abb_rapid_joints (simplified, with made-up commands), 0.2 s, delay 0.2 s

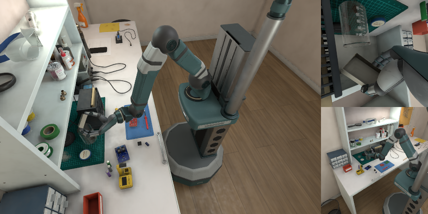R joints -17 32 128 -71 -131, 643 140 176, 89 -20 41, 41 75 -51, 55, tips 16 11 124, 21 80 125, 4 81 125. Torso joints 484. Camera 400 653 804, -13 -64 -76, -98 20 0
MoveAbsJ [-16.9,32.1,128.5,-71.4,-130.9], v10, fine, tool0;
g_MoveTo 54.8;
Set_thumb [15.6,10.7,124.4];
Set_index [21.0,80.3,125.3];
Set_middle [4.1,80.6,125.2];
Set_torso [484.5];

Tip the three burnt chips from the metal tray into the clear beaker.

MoveAbsJ [-18.2,26.3,133.3,-68.1,-124.0], v150, fine, tool0;
g_MoveTo 40.3;
Set_thumb [16.2,29.4,122.3];
Set_index [21.5,69.4,124.2];
Set_middle [4.1,73.5,124.0];
